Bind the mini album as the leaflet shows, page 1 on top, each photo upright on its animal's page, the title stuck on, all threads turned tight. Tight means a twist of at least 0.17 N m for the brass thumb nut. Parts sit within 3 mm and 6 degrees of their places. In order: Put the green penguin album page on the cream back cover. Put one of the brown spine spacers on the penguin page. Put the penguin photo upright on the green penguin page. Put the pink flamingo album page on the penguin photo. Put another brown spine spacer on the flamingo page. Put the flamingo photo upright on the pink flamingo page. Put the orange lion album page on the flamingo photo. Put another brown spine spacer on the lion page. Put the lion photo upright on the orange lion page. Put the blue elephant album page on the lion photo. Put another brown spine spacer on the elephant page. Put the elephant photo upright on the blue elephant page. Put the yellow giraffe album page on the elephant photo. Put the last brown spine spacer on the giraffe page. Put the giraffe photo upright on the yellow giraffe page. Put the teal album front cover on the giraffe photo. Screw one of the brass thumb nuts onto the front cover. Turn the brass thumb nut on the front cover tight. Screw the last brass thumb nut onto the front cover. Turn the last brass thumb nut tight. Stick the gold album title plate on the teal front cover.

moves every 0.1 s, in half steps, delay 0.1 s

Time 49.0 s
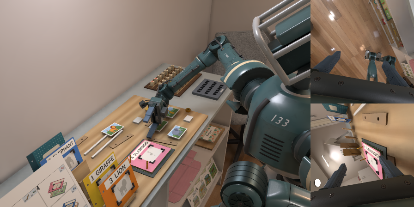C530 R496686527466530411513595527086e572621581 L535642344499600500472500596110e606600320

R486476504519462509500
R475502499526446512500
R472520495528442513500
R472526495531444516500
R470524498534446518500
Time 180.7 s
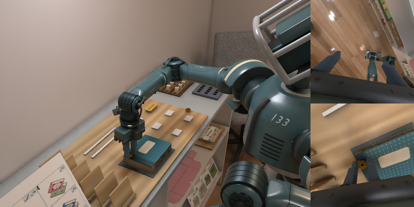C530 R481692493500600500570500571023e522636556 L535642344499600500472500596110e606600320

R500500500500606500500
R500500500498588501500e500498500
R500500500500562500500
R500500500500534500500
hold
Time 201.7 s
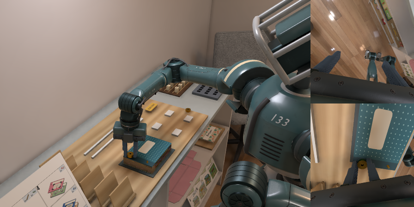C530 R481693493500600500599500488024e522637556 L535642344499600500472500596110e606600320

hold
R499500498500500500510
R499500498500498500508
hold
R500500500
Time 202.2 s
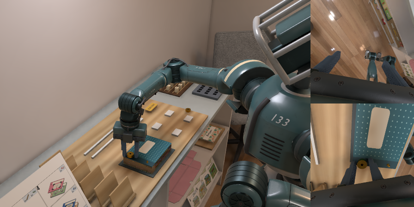C530 R481693493500600500599500487032e522637556 L535642344499600500472500596110e606600320

R500500500500496500500
R500500500500476500500
R500500500500452500500
R500500500500424500500
R500500500500400500500
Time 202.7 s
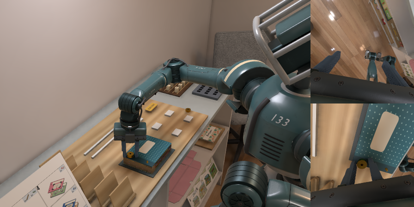C530 R481693493500600500599500513032e522637556 L535642344499600500472500596110e606600320

R500500500500390500500e501492504
R500500500500388500500
R500500500500388500500
R500500500500390500500
R500500500500388500500
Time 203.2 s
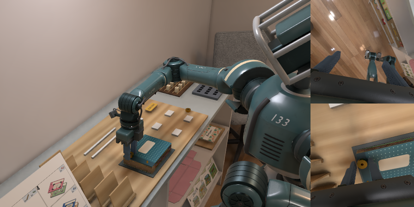C530 R481693493500600500538500593032e522636556 L535642344499600500472500596110e606600320

R500500500500388500500
R500500500500388500500e501490504
R500500500500388500500
R500498500500388500500
R500500500500390500500
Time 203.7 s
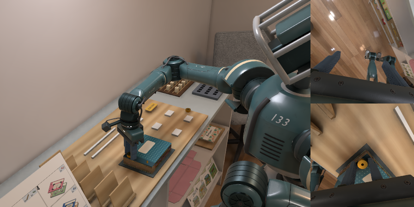C530 R481693493500600500436500577032e521634556 L535642344499600500472500596110e606600320

R500500500500390500500
R501500502500388500500
R500500500500388500500
R500500500500388500500
R500500500500390500500e498490499
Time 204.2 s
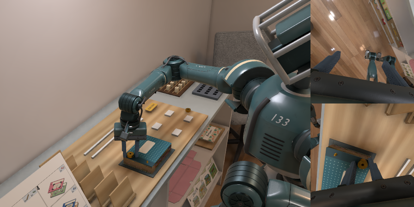C530 R481693493500600500402500482032e522634556 L535642344499600500472500596110e606600320

R498500501500390500500
R500500500500388500500
R500500500500388500500
R500500500500390500500
R500500500500388500500
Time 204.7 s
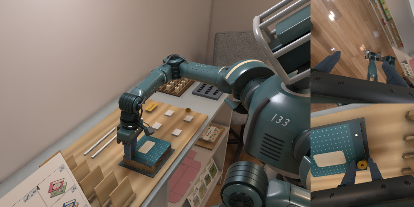C530 R481693493499600500468500405032e521633556 L535642344499600500472500596110e606600320

R500500500500388500500
R500500500500392500500
R500500500500412500500
R500500500500438500468e498492499
R500500500500468500500
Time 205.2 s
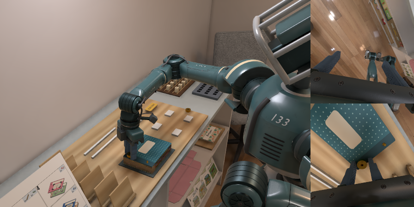C530 R481693493500600500558500419031e522633557 L535643344499600500472500596110e606600320

R500500500500490500500
hold
R500500500500504500500
R500500500500524500500
R500500500500550500500
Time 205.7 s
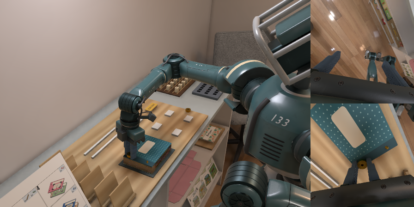C530 R481693493500600500563500422024e521632557 L535642344499600500472500596110e606600320

R500500500500580500500
R500500500500604500500
R500500500500612500500
R500500500499614498500
R500500500499616498500e500500500
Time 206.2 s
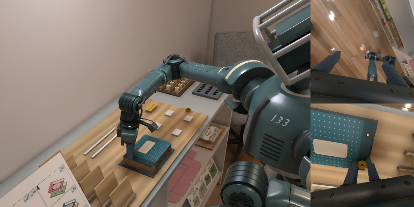C530 R481693493500600500481500402024e522633557 L535642344499600500472500596110e606600320

R500500500500616500500
R500500500500614500500
R500500500500614500500
R500500500500614500500
R500500500500614500500e501496502
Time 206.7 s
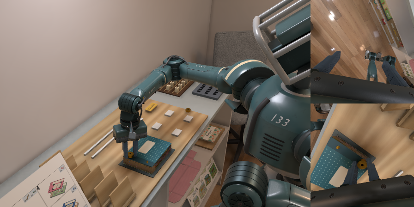C530 R481693493500600500404500473024e522634556 L535643344499600500472500596110e606600320

R501500502500616500500
R501500502500610500500
R502500499500586500500
R502500499500560500500
R502500499499546498500
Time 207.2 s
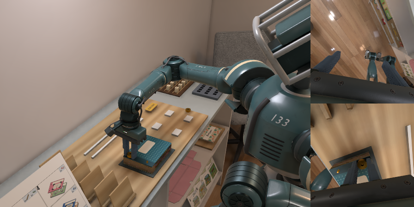C530 R481693493500600500422500562024e522634556 L535643344499600500472500596110e606600320

R502500499500544500500
R502500499500544500500
R502500499499542498500
R502500499500532500500
R502500499498522501500
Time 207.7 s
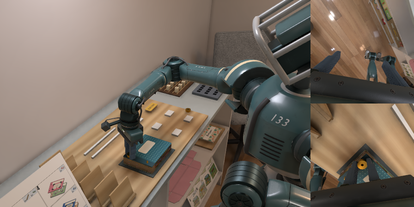C530 R481693493500600501452499588024e522635556 L535642344499600500472500596110e606600320

R502500499498516501500
R502500499499516498500
R502500499499516498500
R502500499500516500500
R502500499500516500500
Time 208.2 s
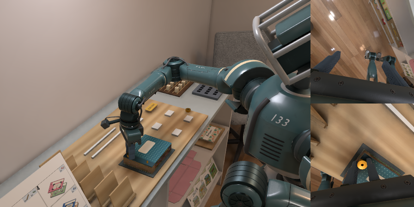C530 R481693493500600500466500594024e522635556 L535642344499600500472500596110e606600320

R502500499499516498500
R500500500500496500500
hold
hold
hold
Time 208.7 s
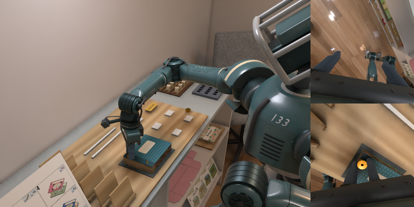C530 R481693493500600500469500595024e522635556 L535642344499600500472500596110e606600320

hold
R500500500500498500515
hold
hold
hold
R500494500
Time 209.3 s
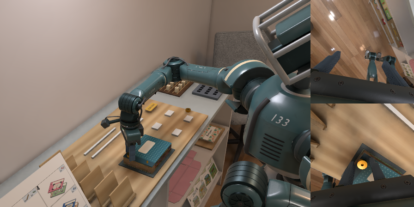C530 R481693493500600500469500595039e522635556 L535642344499600500472500596110e606600320

R500482500
R505472509500494500500
R518466528500484500500
R536468555500472500500
R552484583500456500500
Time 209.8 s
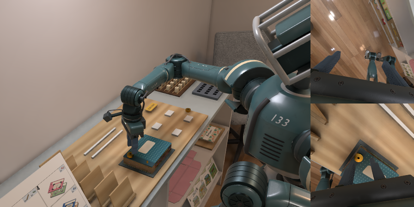C530 R484687497499600500460500592039e524633559 L535643344499600500472500596110e606600320

R563500601500446500500
R568506606499442498500
R568506606499442498500
R568506606502442499500
R568504606502442499500
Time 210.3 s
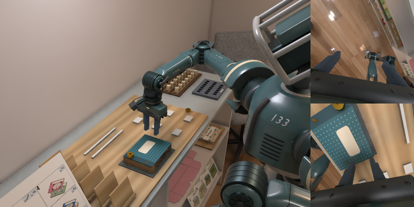C530 R502687526499600500420500560039e552625577 L535643344499600500472500596110e606600320

R567504608499442498500e625460516
R567504608500442500500e621466503
R566506606500440500500e612466492
R566506606502440499500e604466484
R567504608502442499500e594476479
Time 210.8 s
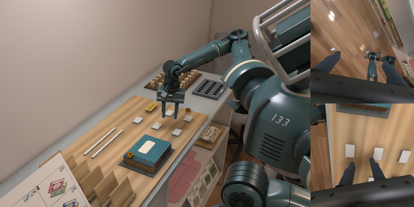C530 R520689555499600500400499508039e586614580 L535642344499600500472500596110e606600320

R566504606501442498500e583486478
R566506606501442498500
R563508601500444500500
R555514587500452500500
R540522564502464499500
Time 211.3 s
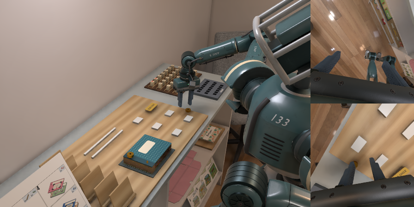C530 R539690584499600499410499457039e607609574 L535643344499600500472500596110e606600320

R519526532502482499500
R505524511502494499500
Re499510502
hold
hold
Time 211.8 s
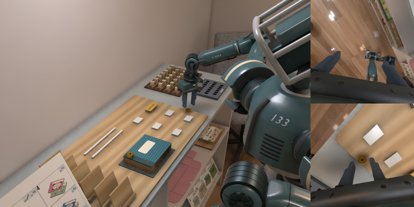C530 R542696591500600500416500446039e610611574 L535643344499600500472500596110e606600320

hold
R500510500
R501518502
R501524502
R500526500
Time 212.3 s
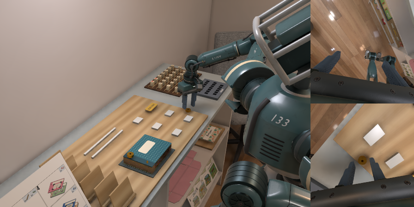C530 R543698591500600500416500446039e609611574 L535642344499600500472500596110e606600320

R500522500
R500518500
hold
hold
hold
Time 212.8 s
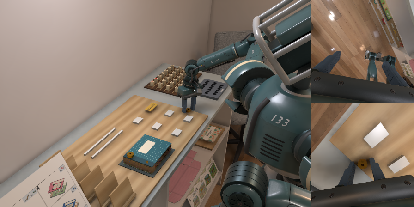C530 R543703591500600500416500446039e607613575 L535642344499600500472500596110e606600320

R500500500500500500461
hold
hold
hold
hold
hold
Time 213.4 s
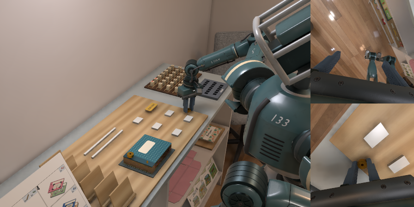C530 R543703591500600500416500446024e607613575 L535642344499600500472500596110e606600320

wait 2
R500490500
R500474500
R499450496e514490492
R495432489499496498500e518484489
R480438458500480500500e505486495
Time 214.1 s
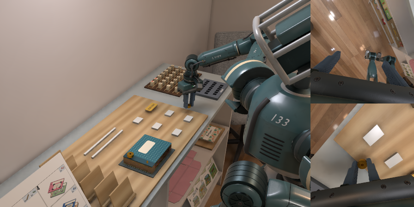C530 R542695590500600500416500446024e609611574 L535642344499600500472500596110e606600320

R466456420498464501500e492492502
R456478400500456500500e472496512
R454494390499452498500e458504520
R453500388498450499500
R451500389498450501500
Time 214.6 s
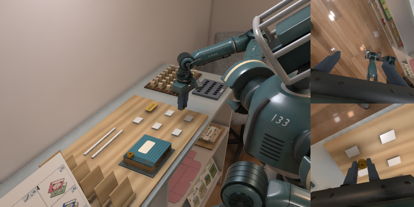C530 R532686566500600501442501418024e605609575 L535643344499600500472500596110e606600320

R452498391498452501500
R454500390498452501500
R454500390498450501500
R454500390500450500500
R454500390500452500500
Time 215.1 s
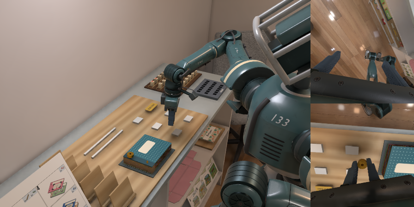C530 R519686535500600500486500401024e580615581 L535642344499600500472500596110e606600320

R454498390500452500500
R452498391498452501500
R452500391498452501500
R452500391500452500500e377538436
R454500392501452502500
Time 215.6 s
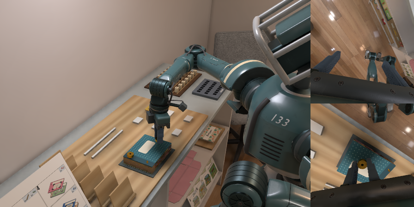C530 R505686505501600500533500405024e543628573 L535642344499600500472500596110e606600320

R460500407499458502500
R469506425498468501500
R482514457498480501500
R493520483
R499514496500498500500
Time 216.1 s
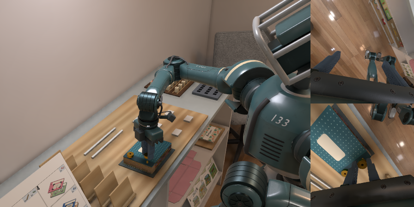C530 R497688485500600500560500420024e522634556 L535643343499600500472500596110e606600320

hold
hold
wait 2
R500502500
R500506500
R500508500
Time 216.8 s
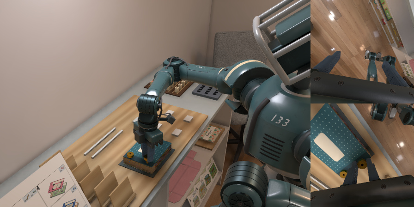C530 R497689485500600500560500420024e521635556 L535642344499600500472500596110e606600320

R500508500500498500500
R500506500
R500506500
R502506499
R502506501
